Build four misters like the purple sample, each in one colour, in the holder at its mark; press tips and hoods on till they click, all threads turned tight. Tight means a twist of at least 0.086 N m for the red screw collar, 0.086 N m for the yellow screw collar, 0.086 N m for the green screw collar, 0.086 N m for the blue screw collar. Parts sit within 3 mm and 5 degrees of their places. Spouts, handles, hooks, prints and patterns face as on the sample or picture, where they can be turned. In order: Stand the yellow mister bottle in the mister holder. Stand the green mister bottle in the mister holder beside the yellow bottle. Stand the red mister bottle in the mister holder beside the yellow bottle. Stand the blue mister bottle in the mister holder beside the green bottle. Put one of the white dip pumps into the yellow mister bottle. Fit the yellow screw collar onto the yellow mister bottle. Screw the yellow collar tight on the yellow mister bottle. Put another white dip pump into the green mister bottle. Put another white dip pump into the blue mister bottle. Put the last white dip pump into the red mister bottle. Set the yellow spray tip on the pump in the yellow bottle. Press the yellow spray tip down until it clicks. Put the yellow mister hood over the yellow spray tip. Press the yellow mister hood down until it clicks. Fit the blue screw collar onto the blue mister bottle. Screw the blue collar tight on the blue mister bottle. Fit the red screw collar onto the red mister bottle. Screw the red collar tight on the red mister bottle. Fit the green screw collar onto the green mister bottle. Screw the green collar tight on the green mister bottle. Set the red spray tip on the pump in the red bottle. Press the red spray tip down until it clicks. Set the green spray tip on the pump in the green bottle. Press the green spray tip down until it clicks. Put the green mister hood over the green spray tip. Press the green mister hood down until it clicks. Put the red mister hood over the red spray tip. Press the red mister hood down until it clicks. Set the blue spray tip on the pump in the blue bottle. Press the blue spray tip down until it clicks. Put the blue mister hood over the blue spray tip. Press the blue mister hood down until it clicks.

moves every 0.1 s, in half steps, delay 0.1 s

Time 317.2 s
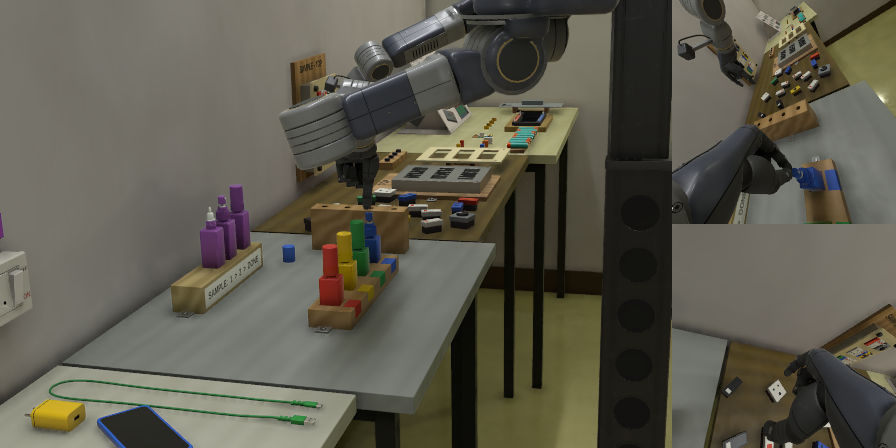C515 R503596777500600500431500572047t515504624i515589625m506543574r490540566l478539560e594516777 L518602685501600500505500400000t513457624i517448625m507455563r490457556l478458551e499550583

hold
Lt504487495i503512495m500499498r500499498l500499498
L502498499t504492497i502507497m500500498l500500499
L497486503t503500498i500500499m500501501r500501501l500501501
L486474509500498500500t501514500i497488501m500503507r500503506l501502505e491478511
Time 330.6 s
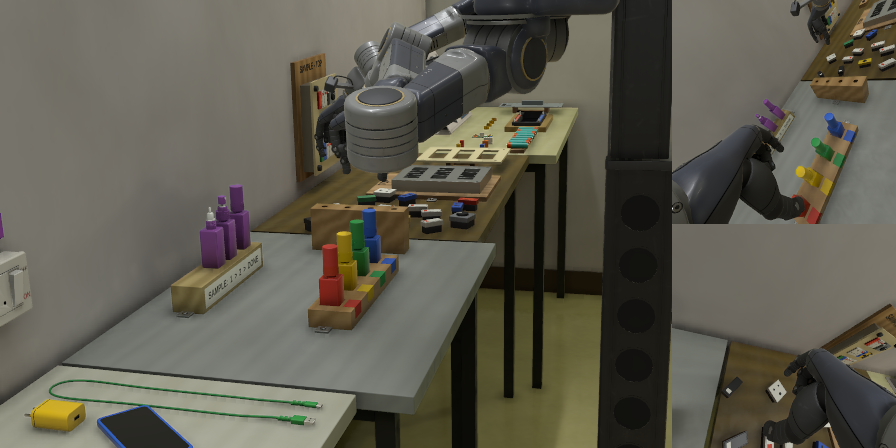C515 R503596777500600500431500572047t515504624i515589625m506543574r490540566l478539560e594516777 L516578644500600501567501426047t515496624i515410625m506456574r490460566l479461560e520545548

done
